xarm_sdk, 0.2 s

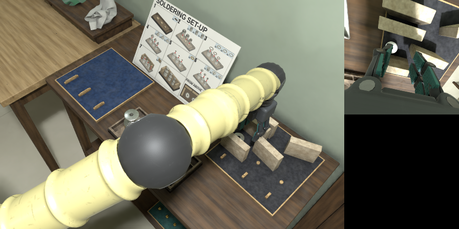R 836 -537 119, 0 -1 -100, -21 -98 0, 50. Camera 199 -687 977, 49 36 -79, 60 -80 0
arm.set_servo_cartesian([836.1, -537.2, 119.1, 179.7, -0.1, -12.4])
arm.set_gripper_position(378)

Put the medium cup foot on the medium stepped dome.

arm.set_servo_cartesian([836.8, -515.8, 116.9, 179.8, -0.1, -11.7])
arm.set_gripper_position(372)
